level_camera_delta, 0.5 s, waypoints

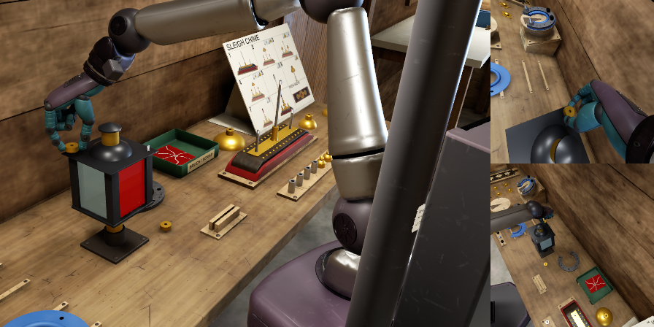R -288 431 856, 0 100 0, -98 0 -18, 10, tips 13 28 125, 17 62 125, 7 45 70, -10 42 61, -21 40 56. Camera 665, 4 46 89, 100 -8 0

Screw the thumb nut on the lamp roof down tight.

R500500500500500500506t495497499i505504500m500500499r500500500l500500500
